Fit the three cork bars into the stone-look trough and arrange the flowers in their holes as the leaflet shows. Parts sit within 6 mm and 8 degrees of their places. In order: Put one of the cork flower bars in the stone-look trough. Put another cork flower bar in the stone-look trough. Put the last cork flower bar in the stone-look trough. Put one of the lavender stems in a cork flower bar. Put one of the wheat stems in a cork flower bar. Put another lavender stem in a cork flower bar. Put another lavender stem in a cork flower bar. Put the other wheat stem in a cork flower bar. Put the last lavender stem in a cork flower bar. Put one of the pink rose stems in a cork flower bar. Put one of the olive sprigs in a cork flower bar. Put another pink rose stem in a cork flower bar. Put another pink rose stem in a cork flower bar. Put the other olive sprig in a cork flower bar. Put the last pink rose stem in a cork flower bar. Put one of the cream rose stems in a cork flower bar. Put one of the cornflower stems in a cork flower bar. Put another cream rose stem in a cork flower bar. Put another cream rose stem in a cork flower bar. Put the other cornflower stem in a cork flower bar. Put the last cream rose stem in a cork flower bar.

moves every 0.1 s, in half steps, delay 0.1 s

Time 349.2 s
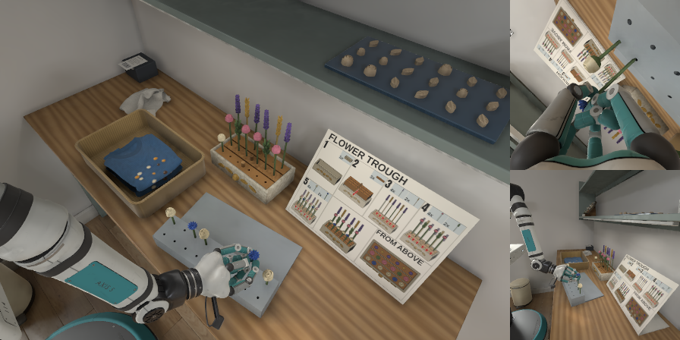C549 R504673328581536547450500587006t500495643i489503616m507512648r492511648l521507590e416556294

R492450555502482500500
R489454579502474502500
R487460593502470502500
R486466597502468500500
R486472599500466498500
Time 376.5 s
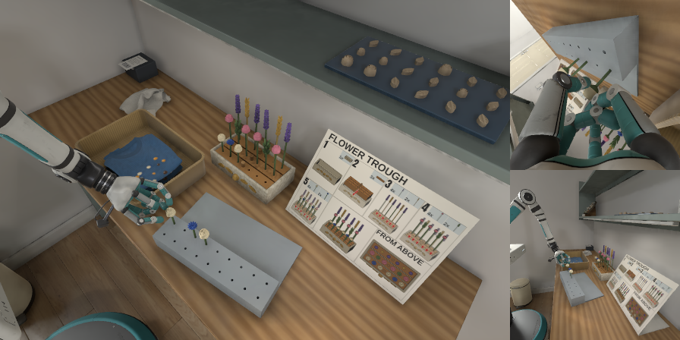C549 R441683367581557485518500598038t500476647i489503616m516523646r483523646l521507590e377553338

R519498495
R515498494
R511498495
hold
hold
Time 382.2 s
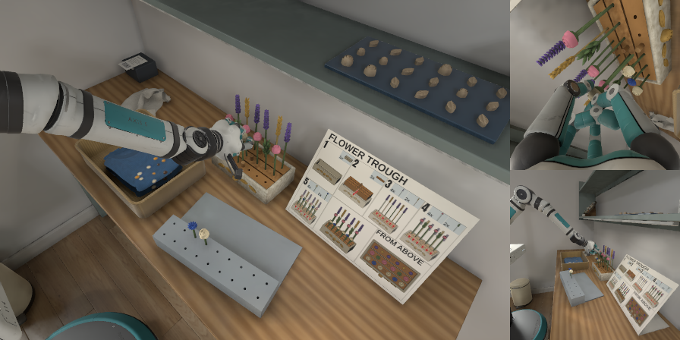C549 R496654413544555571416498554024t500484650i489503616m513518646r487518646l521507590e405555321

R518518515498488502500
R515522510498490500500
R507524505500494500500
R502528500
R498532498
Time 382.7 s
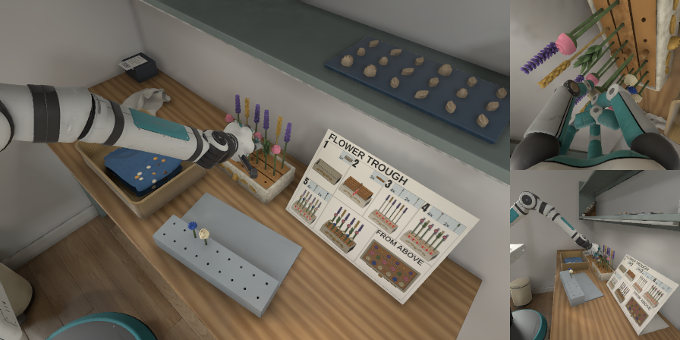C549 R501660417536556575411497545024t500484650i489503616m513518646r487518646l521507590e411563323

R498528498
R498516498
hold
hold
hold
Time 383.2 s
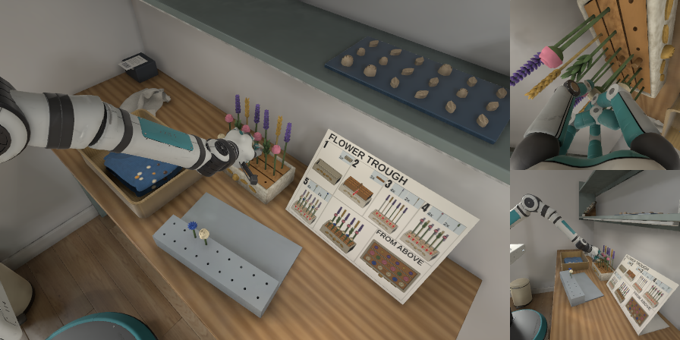C549 R500666417536556575411497545024t500484650i489503616m513518646r487518646l521507590e413566325

hold
R499500494
R499502492
R499502492
R499504494
R501506496
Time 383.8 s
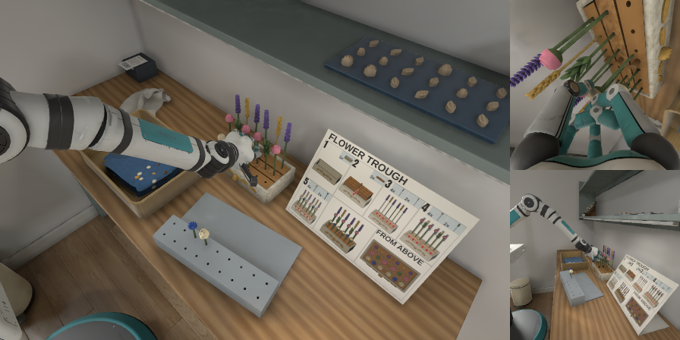C549 R500667416536556575411497545024t500484650i489503616m513518646r487518646l521507590e414566325

R501506496
R500506498
R498506498
R498504498
R498504498
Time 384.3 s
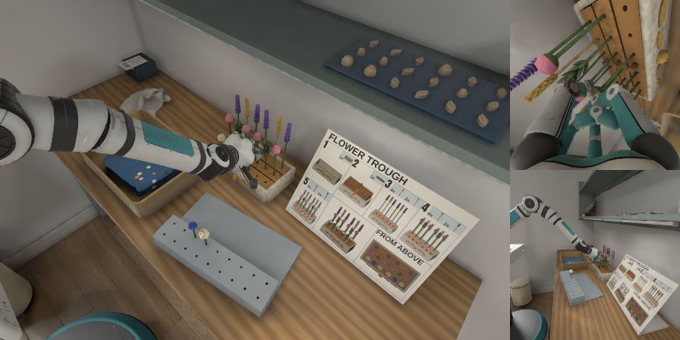C549 R501669416536556575411497545024t500484650i489503616m513518646r487518646l521507590e414567325

hold
hold
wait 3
R498502500
R496506501498500498500
R496510501497500495500
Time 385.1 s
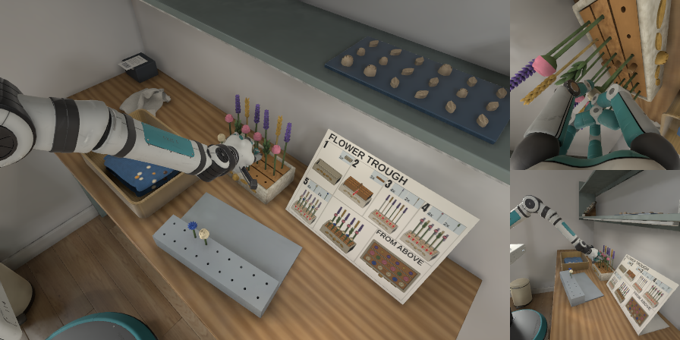C549 R500670416536556575411498545024t500484650i489503616m513518646r487518646l521507590e415567326

R496514501497500495500
R496518501496500497500
R498520500
R498520498
R498520498
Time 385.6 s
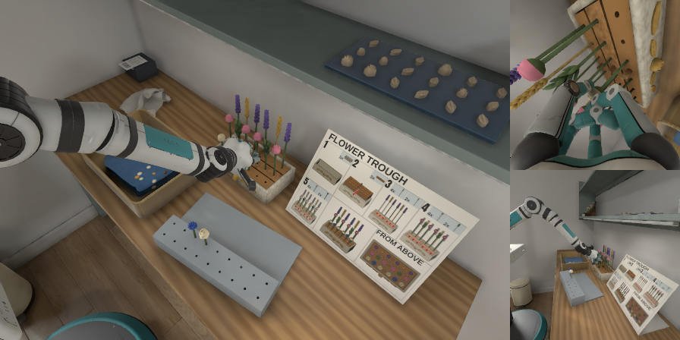C549 R500675417538557573411501545024t500484650i489503616m513518646r487518646l521507590e416570327

R498514498
R500510498
R500506498
R498504498
hold
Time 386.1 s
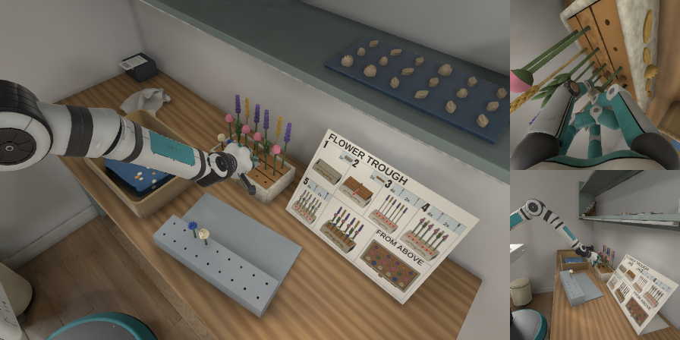C549 R500679417538557573411501545024t500484650i489503616m513518646r487518646l521507590e417572328

hold
hold
Rt500496500m502502500r498502500
hold
Rt500495500m501502500
Rt500495500i497501495m501502500r499502500
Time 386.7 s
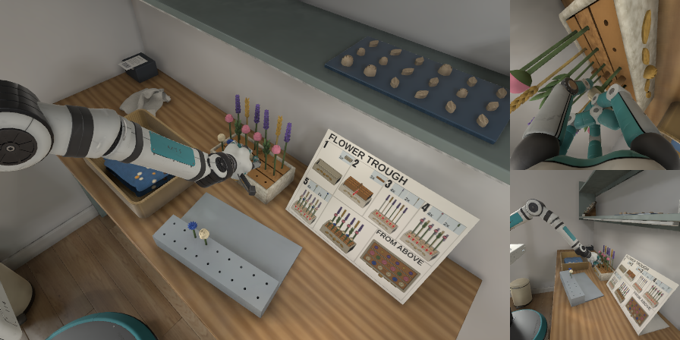C549 R500679417538557573411501545030t500480650i489503616m515520646r486520646l521507590e417572328

R500498498t500495500m502503500r498503500
Rt500496500m502503501r498503501
Rt500496500
Rt500496500
Rt500497499
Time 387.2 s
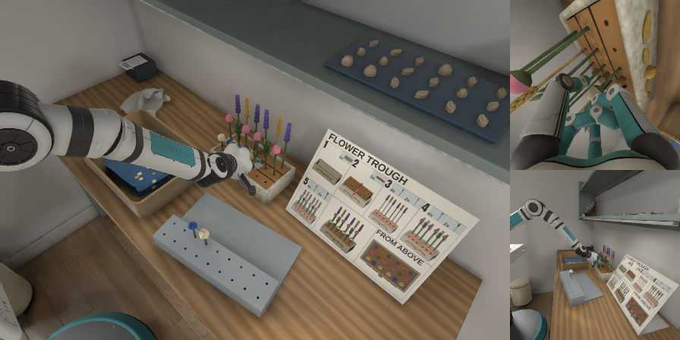C549 R500679417538557573411501545039t500474650i489503616m517523646r484522646l521507590e417572328

Rt500500499
Rt500502499
Rt500503498
R497498495
R491496480
R485496465
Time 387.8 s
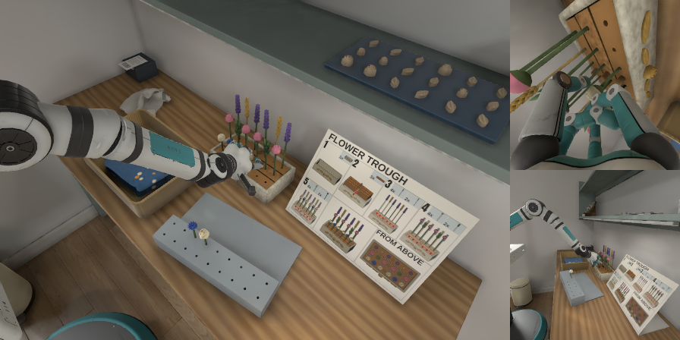C549 R499679416538557573411501545038t500475647i489503616m517523647r484523646l521507590e417572328

R480496459
R479496461
R478496469504504503500
R475496480507510505500
R467498487511518508500
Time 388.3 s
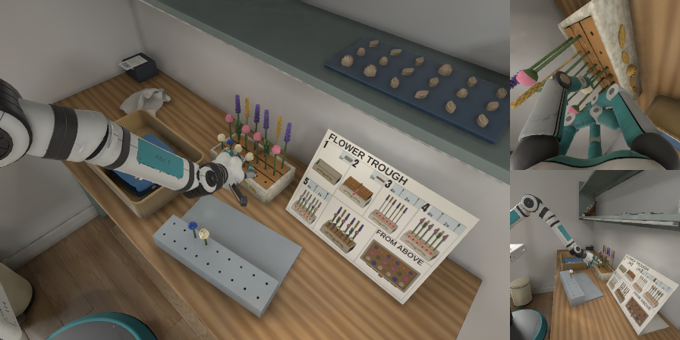C549 R494678407539556573412499547038t500475647i489503616m517523647r484523646l521507590e415566324

R463496491515522510500
R461496492517524510500
R463498493515524510500
R463500491515524508500
R461500488515526508500
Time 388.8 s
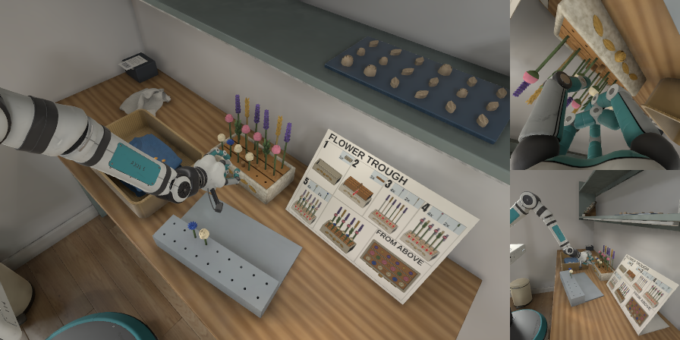C549 R483678405551550570426483565038t500475647i489503616m517523647r484523646l521507590e408561326

R462498486513528506500
R462500484511528506500
R461502478510528503500
R460502472508530501500
R461502464506530499500
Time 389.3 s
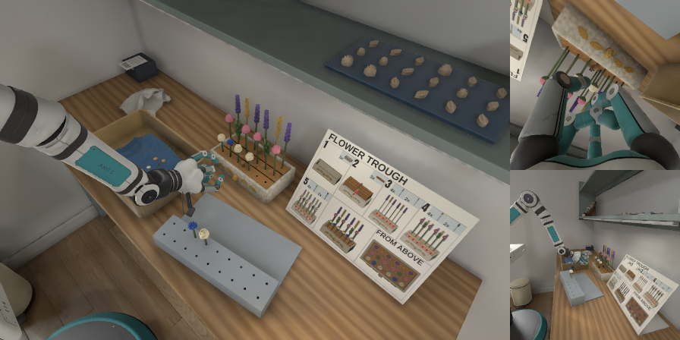C549 R474678400565546561445473579038t500475647i489503616m517523647r484523646l521507590e402559329

R460504458503530496500
R458506452499530496500
R459506446497530495500
R460506440495532493500
R459508436491532493500
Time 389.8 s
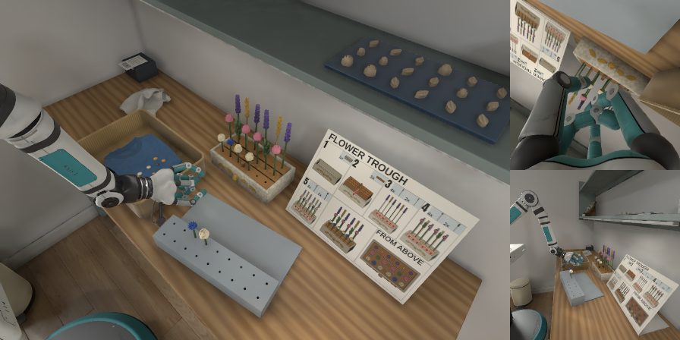C549 R462680385583542537471475593038t500475647i489503616m517523647r484523646l521507590e392557336

R458510429487532492500
R458510425485532490500
R458512423485532490500
R462514426483532492500
R469518435481528493500
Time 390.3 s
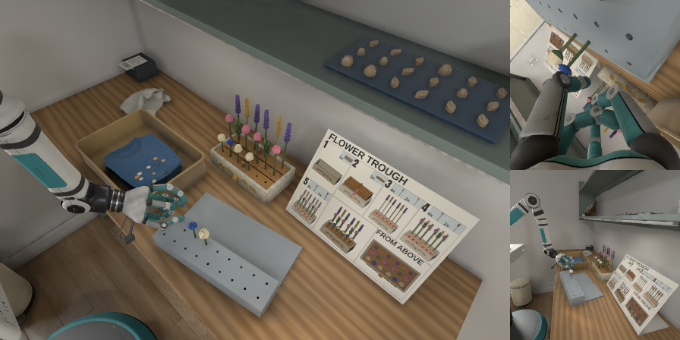C549 R450684364592538505499490600038t500475647i489503616m517523647r484523646l521507590e384560343

R479520449482522495500
R497518467488512498500
R512514484494506499500
R525510492
R529506494
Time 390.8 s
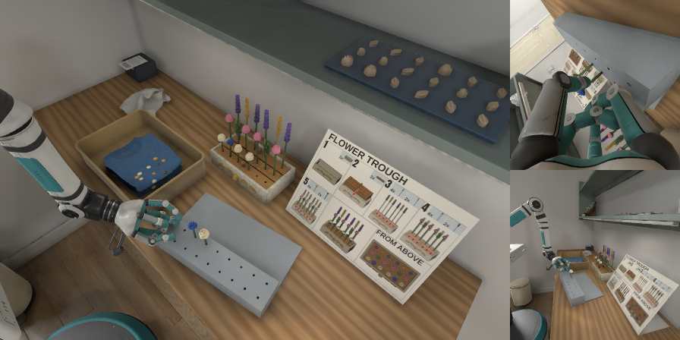C549 R450688356593536491509500600038t500475647i489503616m517523647r484523646l521507590e386565348

R519502497
hold
hold
hold
hold
R510498497
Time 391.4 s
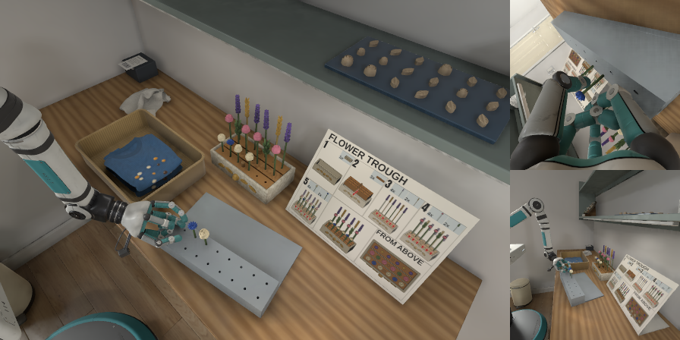C549 R453689356593536491509500600038t500475647i489503616m517523647r484523646l521507590e387566347

R521496495
R527496494
R527498496
R523498497
R519498497
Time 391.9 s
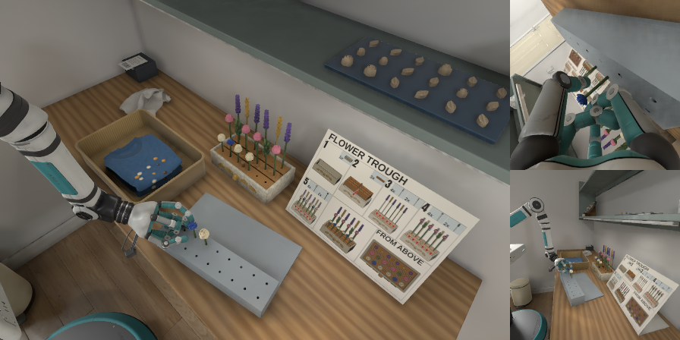C549 R458688355593536491510500600038t500475647i489503616m517523647r484523646l521507590e391566345

R515498496
R511498495
hold
hold
hold
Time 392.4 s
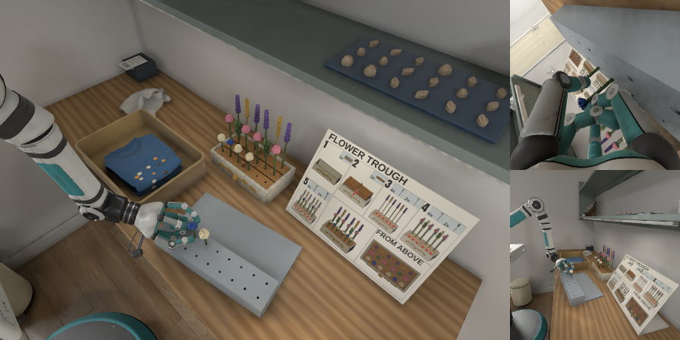C549 R461688355593536491509500600038t500475647i489503616m517523647r484523646l521507590e393566344

Rm498498500r501498500
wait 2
Rm499498500r502498500
Rm499498500r502498500
Rm499498500r502498500
Rm498498500r501498500
Rm498498500r501498500
Rm498498500r501498500
Rm499498500r502498500
Rm499498500r502498500
Rm499498500r502498500
Rt500502501m499498500r501498500
Rt500504500m498498500r501498500
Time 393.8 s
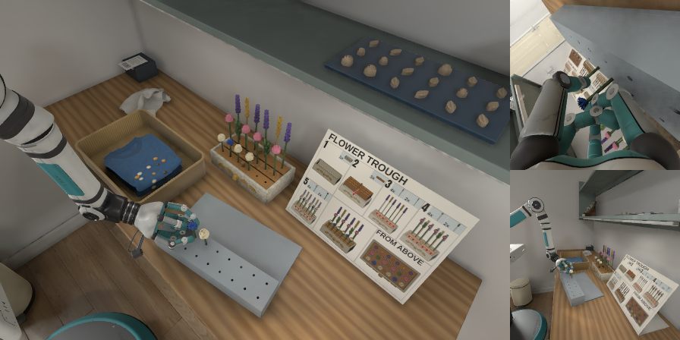C549 R461688355593536491509500600027t500475647i489503616m512516647r489516647l521507590e393566344

Rt500505500m498498500r501498500
Rt500505500m498498500r502498500
Rt500504500m499498500r502498500
Rt500504500m499498500r502498500
Rt500505499m499498500r501498500
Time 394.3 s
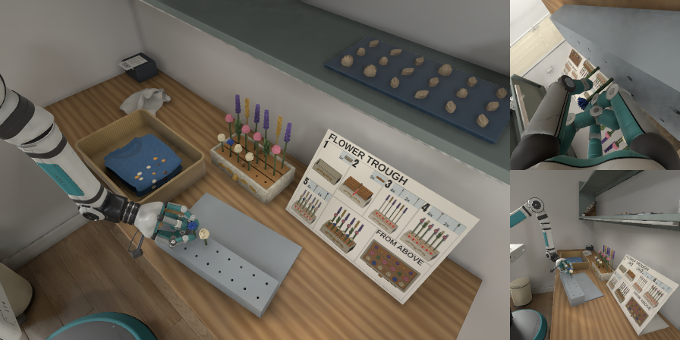C549 R461688355593536491509500600018t500482647i489503616m510514647r491513647l521507590e393566344

Rt500507498m498498500r501498500
Rt500509496m498498500r501498500
Rt500509496m498498500r501498500
Rt500509495m499498500r501498500
Rt500509495m499497500
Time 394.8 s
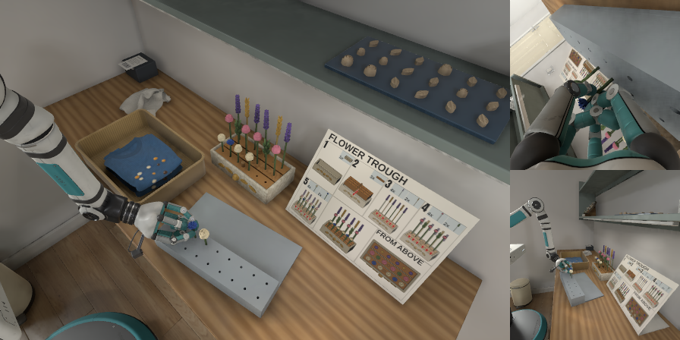C549 R461688355593536491509500600007t500493644i489503616m508512647r492511647l521507590e393566344

Rt500509495
Rm500496499r501497499
R500496498m499495498
R501492496
R501476496
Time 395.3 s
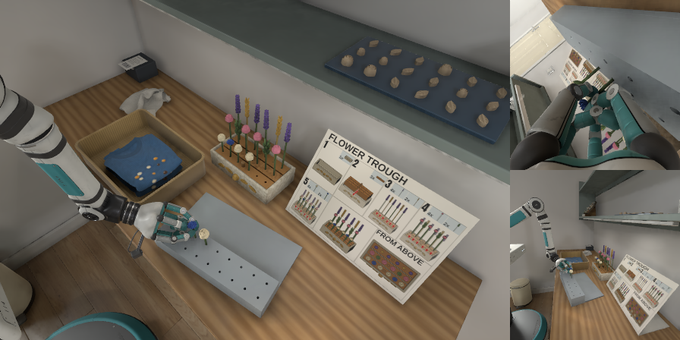C549 R461688355593536491509500600006t500495644i489503616m508512648r492511648l521507590e393565344

R500462498
R500454498
R501450496
R502450498500498500500
R503452505500496500500
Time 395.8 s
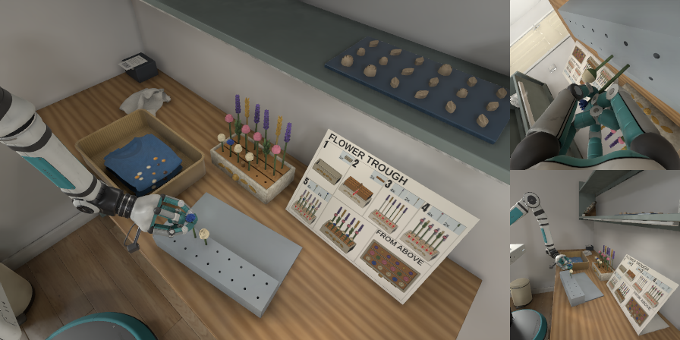C549 R461677355593536492509500600006t500495643i489503616m507512649r492512648l521507590e388555336

R512454516500486502500
R522458527502476502500
R533462535502470500500
R539468540500464500500
R539474540500464500500
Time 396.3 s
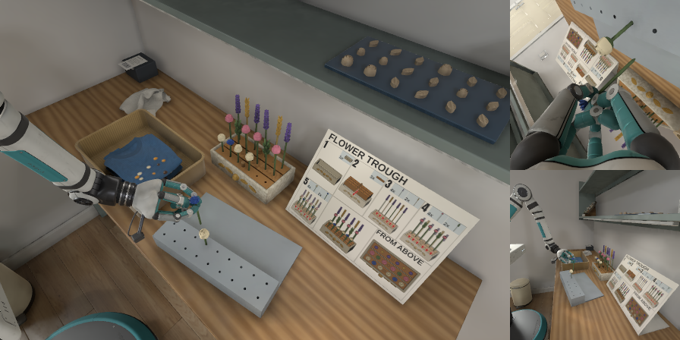C549 R467666363592537510489500599006t500496643i489503616m507513649r492512648l521507590e387548325

R537476538502466500500
R537480536502466500500
R535482535500466498500
R534486533500468498500
R534488531502470500500
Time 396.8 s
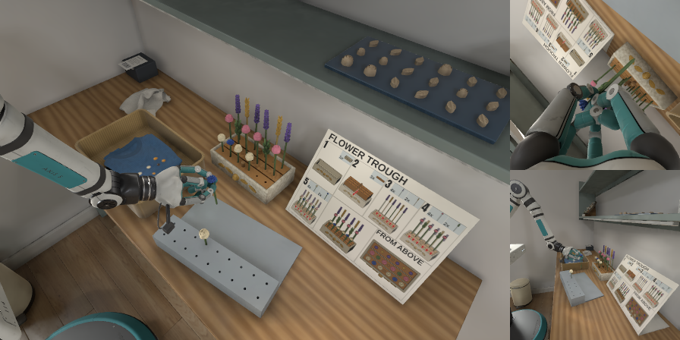C549 R477661374586537537461500592006t500496643i489503616m507513649r492512648l521507590e391547319

R532488531502470500500
R530488531500470500500
R528490528500472500500
R529492526500472500500
R527492526500472498500
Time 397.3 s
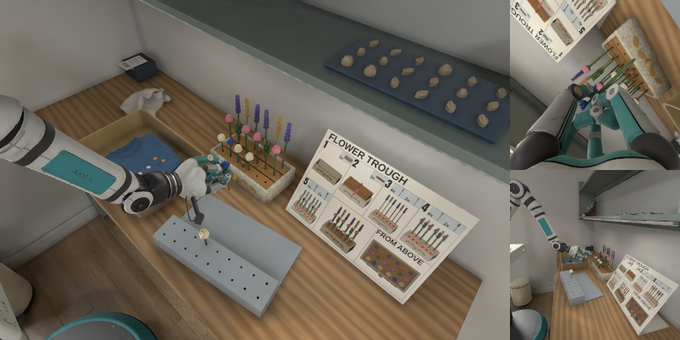C549 R486658385571536561435500576006t500496643i489503616m507513649r492512648l521507590e399549315

R527492526500474498500
R525494526500474500500
R525494526500472500500
R525494524500472498500
R525496524500472498500
